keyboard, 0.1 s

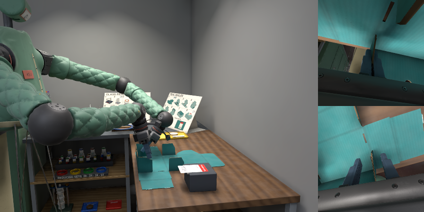R -53 408 1165, 26 97 2, 5 0 -100, 43. L -96 459 1388, -60 79 -10, 15 0 -99, 2. Base. Camera 503, 0 15 99, 100 2 0

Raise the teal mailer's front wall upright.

R> d1 f9 e1 L> j1 x2
